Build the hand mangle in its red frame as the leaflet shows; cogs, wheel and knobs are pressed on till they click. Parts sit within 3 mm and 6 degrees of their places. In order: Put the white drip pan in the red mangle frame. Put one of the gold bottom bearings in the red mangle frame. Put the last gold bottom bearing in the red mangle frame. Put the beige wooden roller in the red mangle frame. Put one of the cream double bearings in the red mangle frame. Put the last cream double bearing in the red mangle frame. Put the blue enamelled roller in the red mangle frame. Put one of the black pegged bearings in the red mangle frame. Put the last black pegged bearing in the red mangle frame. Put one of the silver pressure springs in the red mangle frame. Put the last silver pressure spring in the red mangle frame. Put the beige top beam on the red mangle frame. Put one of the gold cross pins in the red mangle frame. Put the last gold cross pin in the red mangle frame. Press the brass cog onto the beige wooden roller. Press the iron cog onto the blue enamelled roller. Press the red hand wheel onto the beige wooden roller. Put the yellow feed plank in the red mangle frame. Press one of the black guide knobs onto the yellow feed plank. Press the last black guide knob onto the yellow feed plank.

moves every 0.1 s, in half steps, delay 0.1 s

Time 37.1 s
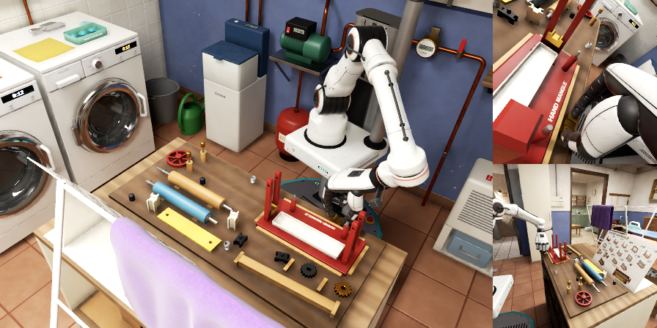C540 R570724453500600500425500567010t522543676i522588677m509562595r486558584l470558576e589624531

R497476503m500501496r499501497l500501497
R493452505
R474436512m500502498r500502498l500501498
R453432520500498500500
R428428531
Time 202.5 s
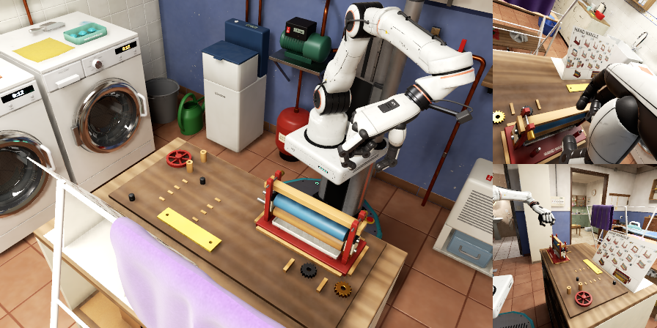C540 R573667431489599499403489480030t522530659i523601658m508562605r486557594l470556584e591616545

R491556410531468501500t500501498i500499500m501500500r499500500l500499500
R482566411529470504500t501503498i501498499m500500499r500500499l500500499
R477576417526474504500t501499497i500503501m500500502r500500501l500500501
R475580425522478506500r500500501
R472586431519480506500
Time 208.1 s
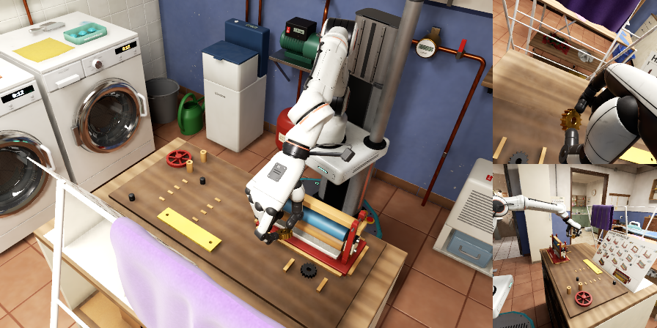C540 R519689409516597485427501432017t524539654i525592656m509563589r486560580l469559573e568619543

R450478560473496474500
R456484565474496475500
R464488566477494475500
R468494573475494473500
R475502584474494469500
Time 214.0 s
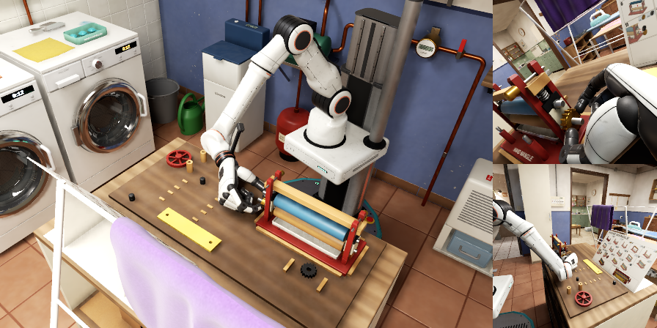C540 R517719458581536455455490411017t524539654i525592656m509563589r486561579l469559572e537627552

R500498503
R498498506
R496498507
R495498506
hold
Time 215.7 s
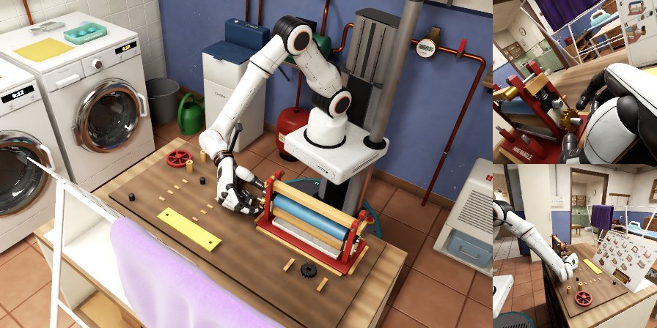C540 R516719459582536455455490411030t523531657i523602658m509562600r486558586l469557578e537627553

Rl500501504
Rr500500503l500500502
Rr500501502
Rr500501502l501499501
Rr500501502l501499501
R499496504l501499501
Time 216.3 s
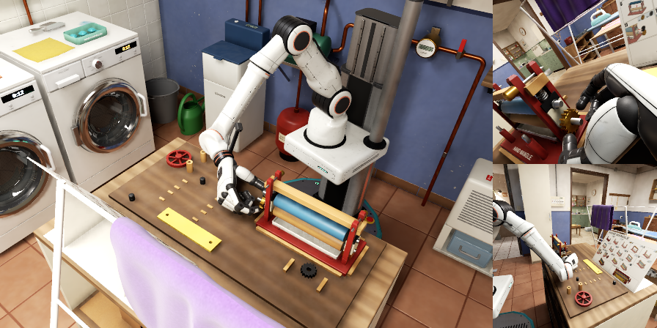C540 R516719459582536455455490411030t523530657i523602658m509561605r486557593l470556584e537627553

R486492509
R477484514
R477476514
R485468511
R493462505
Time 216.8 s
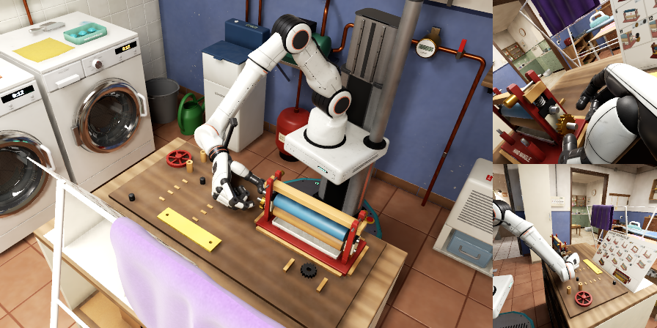C540 R511714461581536455455490411030t523531657i523602658m509561605r486557593l470555584e537626555

R499460502
R502474501500500503500
hold
hold
hold
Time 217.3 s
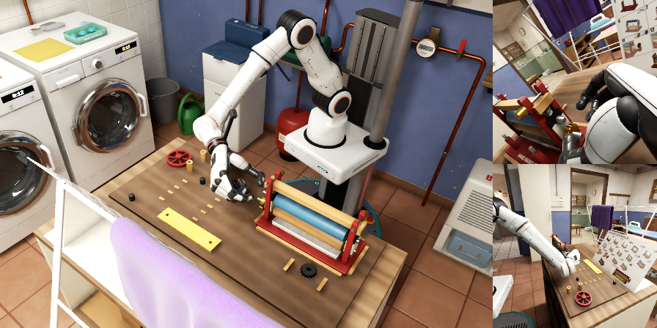C540 R511709461581537455455490411030t523531657i523602658m509561605r486557593l470555584e540624556

hold
R502498501t501497504i499505506
Rt501485515i498520517
Rt503468519i498535518
Rt499464512i500532509
Rt498474502
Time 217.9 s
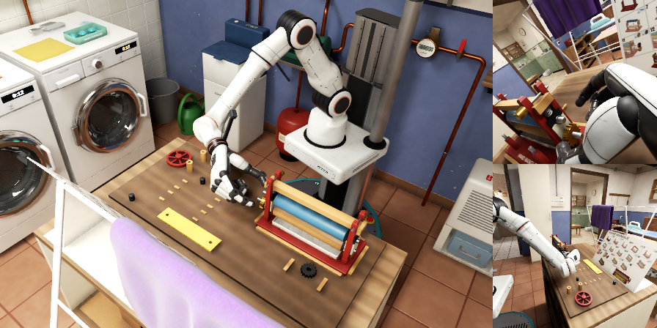C540 R511709461581537455455490411072t525505676i520634678m509561605r486557593l470555584e540624556

Rt497488499i501509498
Rt498494499
hold
hold
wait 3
R502474501t500504501i500488502
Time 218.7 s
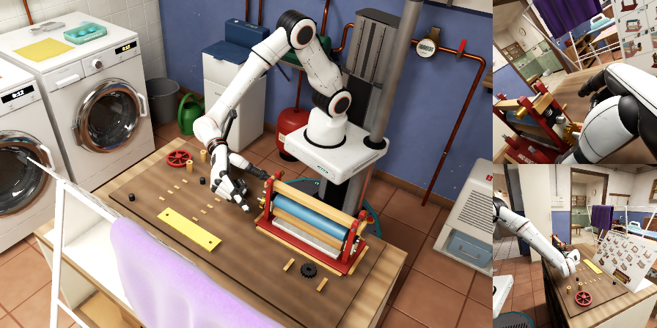C540 R511709461581537455455490411099t521485675i521648676m509561605r486557593l470555584e540624556

R502448501t500510501i500483502
R502428501t500512501i500484501
R503422497502498501500t500512500i500488500
R506418490503494505500t500511500i500488500
R511416481505492510500t500512500i500488500
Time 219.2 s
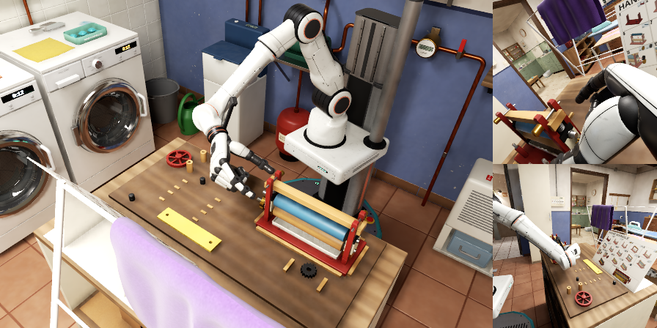C540 R511694460581538456456491411072t521500677i521625678m509561605r486557593l470555584e548619560

R521422470507490517500t500512500i500488500
R528426458510486525500t500511500i500488500
R533436447512480532500t500511500i500488500
R538446438512478535500t500510500i500489500
R541462435513478537500t500510500i500495500
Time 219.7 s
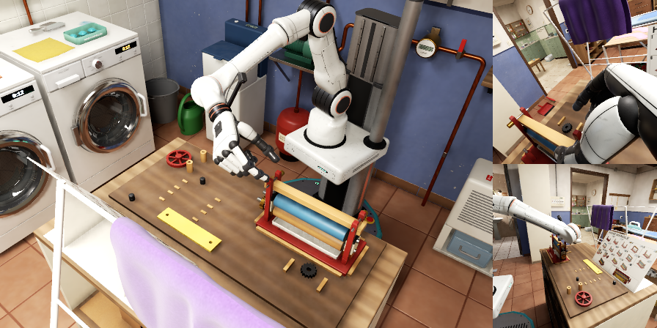C540 R517676450576559472471492405043t521519677i521605678m509561605r486557593l470555584e556616558

R544472437508480539500t500510500i500497500
R545484436507480541500t500502500i500496500
R544492437506478539500t501513498i502483497m500500498r500501498l500500498
R545502436506478539500t500504500i499500500m500500501r500500501l500500501
R547510437503478539500t500509499i500496499m500501500r499500500l501500500
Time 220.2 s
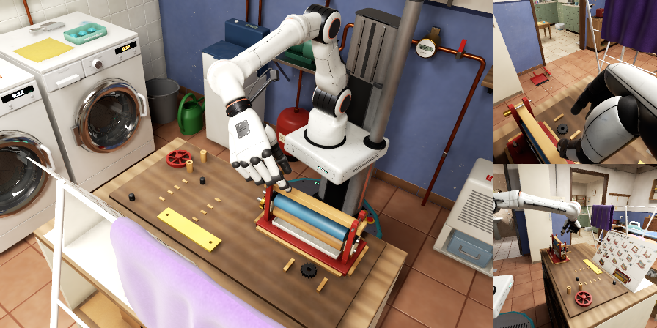C540 R527673433553584493495495400022t522533676i523592677m509561604r486557592l470555583e558619548

R547518440500478540500t500498501i499508501m500501502r500500501l500500501
R548528441499478541500
R546544444497480540500
R543556447495482536500
R536570455494482532500
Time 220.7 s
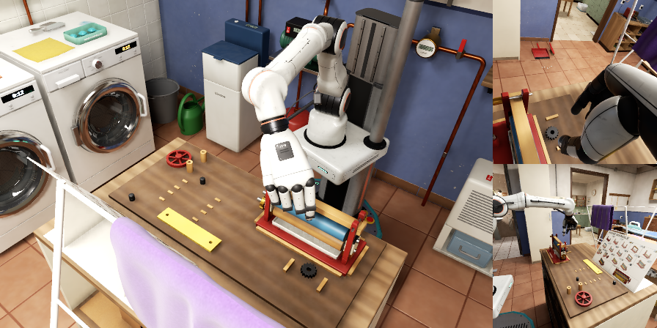C540 R538682416519598502517499401027t522533677i522600678m509562606r486557594l469555585e563622538

R530580465495486527500
R521586479496490517500
R515586489496494510500
R504572498
R502556504
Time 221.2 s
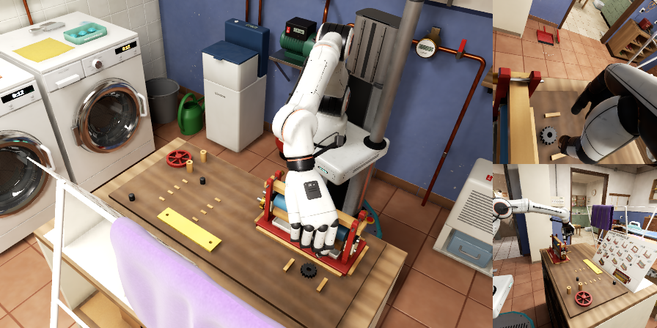C540 R543704408500600502527502404027t522533677i522600678m509562606r486557594l469555585e566624533

R499530504
hold
hold
R499498504
hold
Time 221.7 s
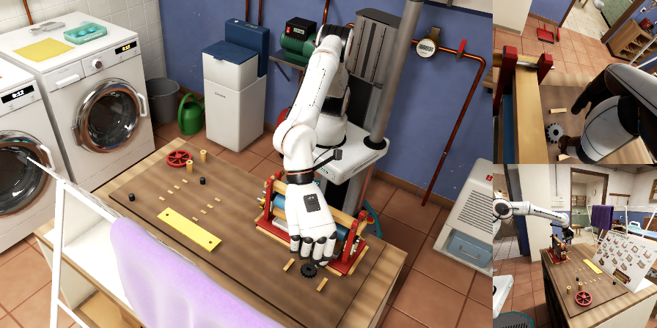C540 R543709408501600501527501404027t522533677i522600678m509562606r486557594l469555585e565624533

hold
hold
hold
R499498504
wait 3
R502520501
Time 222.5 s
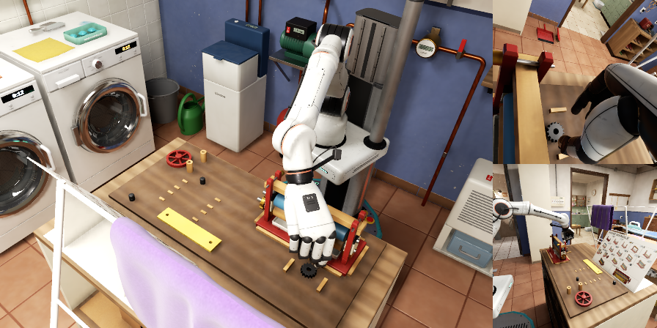C540 R543710409501600501527501404027t522533677i522600678m509562606r486557594l469555585e565624533

R502542501499500502500
R503554503
R502548504
R502538504
R500528503
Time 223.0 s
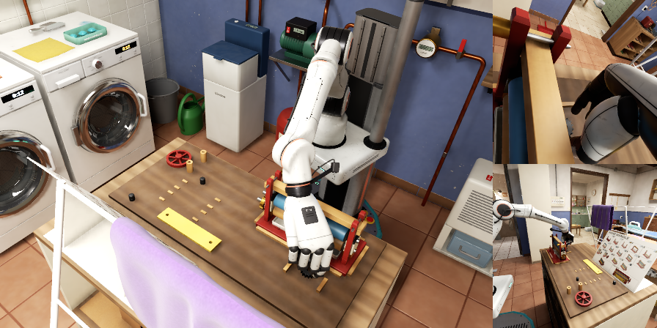C540 R543722408500600501527501404027t522533677i522600678m509562606r486557594l469555585e565626531

R500522503
R500518503
R500510503
hold
Ri499501500
hold
